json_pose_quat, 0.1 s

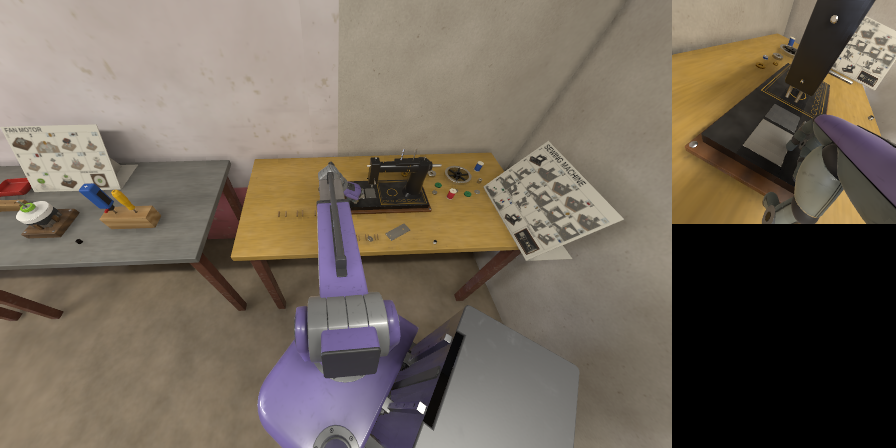R 385 -566 846, 21 -17 -96, -78 -62 -7, 36, tips 15 10 115, 15 86 116, 7 36 86, -8 31 78, -18 32 70. Base. Head -55 53. Camera -2 108 1669, 34 -49 -80, -82 -57 0
{"arm": {"position": [0.385, -0.566, 0.846], "rotation": [0.028, 0.889, -0.437, 0.134], "gripper": 0.036, "thumb": [0.015, 0.010, 0.115], "index": [0.015, 0.086, 0.116], "middle": [0.007, 0.036, 0.086], "ring": [-0.008, 0.031, 0.078], "little": [-0.018, 0.032, 0.070]}, "base": [0.000, 0.000, 0.000], "head": [-0.963, 0.926]}

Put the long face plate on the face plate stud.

{"arm": {"position": [0.384, -0.564, 0.852], "gripper": 0.037, "thumb": [0.015, 0.009, 0.115], "middle": [0.007, 0.036, 0.087], "ring": [-0.008, 0.031, 0.077], "little": [-0.018, 0.032, 0.071]}}
